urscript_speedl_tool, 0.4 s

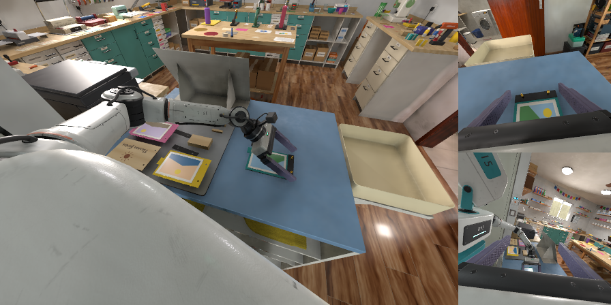R 386 22 92, -82 7 57, 55 -16 82, 128. L 226 442 328, 77 59 -24, -29 -1 -96, 126. Base. Head 34 50. Camera 472, 0 76 65, 100 0 0

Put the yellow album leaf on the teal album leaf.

speedl(in_tool([0.000, 0.000, 0.000, 0.00, 0.00, 0.00]), a=5) # right
rq_move(0) # right
speedl(in_tool([0.032, 0.027, -0.126, 0.00, -0.01, 0.00]), a=5) # left
rq_move(4) # left
set_base([0.000, 0.000, 0.000])
set_head([0.00, 0.00])
